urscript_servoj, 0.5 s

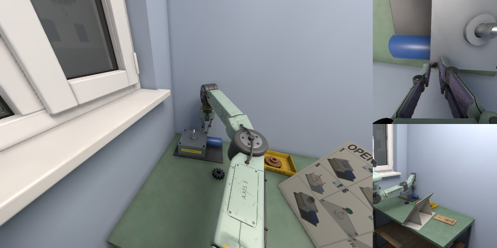R joints 15 101 -84 48 -88 99 -155, 903 108 104, 6 -1 -100, -14 99 -1, 16. Torso joints 603. Base. Camera 242 27 536, 82 26 -51, 30 -95 0
servoj([0.2595, 1.7633, -1.4713, 0.8314, -1.5323, 1.7261, -2.6974])
rq_move(220)
set_torso([0.603])
set_base([0.000, 0.000, 0.0000])

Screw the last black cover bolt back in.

servoj([0.2599, 1.7630, -1.4702, 0.8350, -1.5321, 1.7235, -2.9217])
rq_move(239)
